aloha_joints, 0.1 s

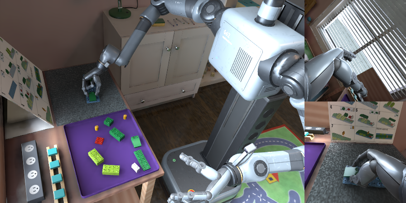R joints 41 77 -81 94 39 -15 97, 598 -341 31, 6 46 -88, 93 -35 -12, 13, tips 16 26 123, 25 67 124, 6 45 63, -14 43 57. L joints -31 33 1 130 -24 -11 149, 498 320 296, 78 -62 2, -62 -78 8, 96, tips 17 13 122, 29 -106 123, 6 -107 125, -18 -107 121. Torso joints 645. Base. Camera 732 543 849, -34 -63 -70, -92 38 10
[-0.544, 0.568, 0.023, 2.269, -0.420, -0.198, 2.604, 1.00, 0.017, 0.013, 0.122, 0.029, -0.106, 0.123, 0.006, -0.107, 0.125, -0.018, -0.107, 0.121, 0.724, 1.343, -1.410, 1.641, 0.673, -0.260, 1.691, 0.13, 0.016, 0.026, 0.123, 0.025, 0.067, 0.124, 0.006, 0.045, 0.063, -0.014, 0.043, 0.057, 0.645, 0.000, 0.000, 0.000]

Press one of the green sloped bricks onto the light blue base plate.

[-0.541, 0.569, 0.021, 2.267, -0.420, -0.201, 2.604, 1.00, 0.017, 0.013, 0.122, 0.029, -0.106, 0.124, 0.006, -0.107, 0.125, -0.018, -0.107, 0.121, 0.718, 1.331, -1.408, 1.629, 0.668, -0.257, 1.692, 0.00, 0.023, 0.056, 0.113, 0.023, 0.038, 0.112, 0.006, 0.045, 0.063, -0.013, 0.043, 0.056, 0.645, 0.000, 0.000, 0.000]
